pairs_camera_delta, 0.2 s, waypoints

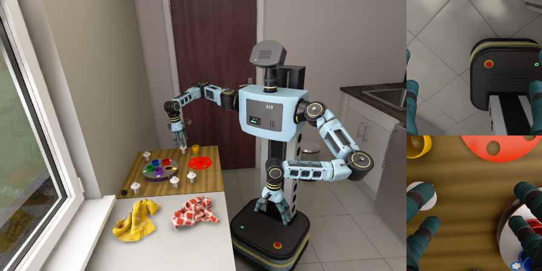R -127 37 1511, 22 89 39, -10 42 -90, 71, tips 19 -44 131, 19 44 131, -19 43 131, -19 -44 131. L 294 327 1085, 8 90 42, -76 -22 61, 112, tips 19 66 131, 19 -66 131, -19 -66 131, -19 66 131. Base. Camera 1493, -8 -90 -42

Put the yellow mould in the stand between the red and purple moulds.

R: position x=+56 y=-10 z=+43 rotation rx=+0.4 ry=+7.7 rz=+0.0 grip=+1 thumb thumb_x=+0 thumb_y=+0 thumb_z=+0 index index_x=+0 index_y=+1 index_z=+0 middle middle_x=+0 middle_y=+0 middle_z=+0 ring ring_x=+0 ring_y=+0 ring_z=+0 | L: position x=+0 y=+0 z=+0 rotation rx=+0.0 ry=+0.0 rz=+0.1 | base forward=+0 left=+0 turn_left=+0.0
